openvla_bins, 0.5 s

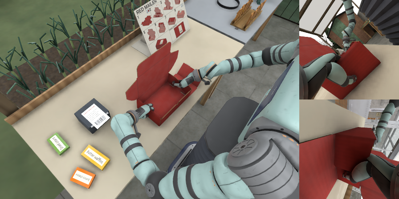R 143 -92 1006, -58 -10 81, -68 61 -42, 0, tips 13 33 104, 18 42 105, 3 43 104. L -2 68 900, 28 21 94, -62 79 1, 16, tips 13 -26 103, 19 -55 105, 3 -55 105. Base. Camera 829, 3 -54 -84

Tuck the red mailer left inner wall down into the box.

128 128 128 128 128 128 1 128 128 128 128 128 128 128 128 128 127 133 133 128 128 128 2 128 128 129 128 128 128 128 129 127 128 128 128
